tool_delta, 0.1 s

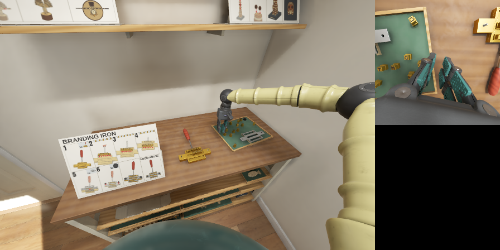R 231 571 644, -1 99 -12, -100 -1 1, 19. Base. Camera 663, 0 64 77, 100 0 0

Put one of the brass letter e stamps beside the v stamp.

R467456502503490476500 B500500500
